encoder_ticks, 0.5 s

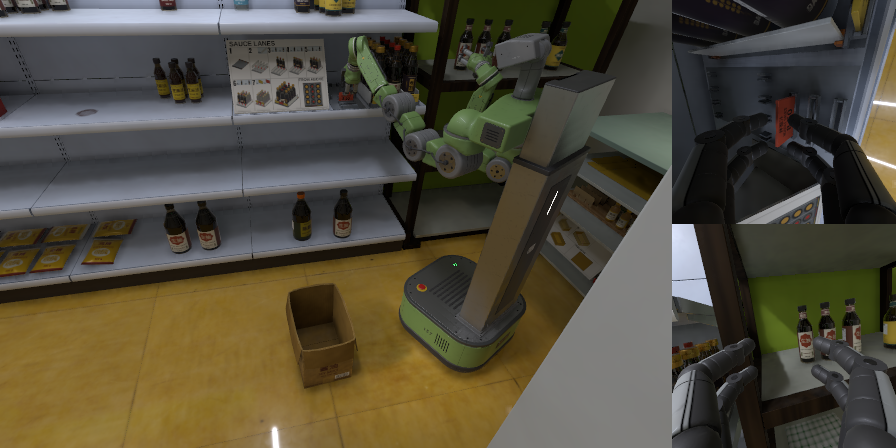R joints -8 8 74 108 100 106 -125, 449 -327 1156, 77 -61 17, -60 -79 -11, 64, tips 18 -40 146, 18 40 147, -18 41 146, -18 -40 147. L joints -5 83 27 16 49 -114 21, 788 80 981, 52 -26 -82, -73 35 -58, 22, tips 19 12 146, 18 -26 147, -18 -27 147, -18 11 147. Torso joints 374. Base. Camera -497 1189 1489, 61 -51 -60, -62 -78 3
1954,2143,2894,3277,3190,3255,630,64,18,-40,146,18,40,147,-18,41,146,-18,-40,147,1988,2997,2360,2229,2610,754,2289,22,19,12,146,18,-26,147,-18,-27,147,-18,11,147,374,0,0,2048

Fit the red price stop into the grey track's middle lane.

1954,2143,2894,3277,3190,3255,630,64,18,-40,146,18,40,147,-18,40,146,-18,-40,147,1981,3028,2291,2232,2577,800,2261,22,19,12,147,18,-26,147,-18,-27,147,-18,11,146,374,0,0,2048
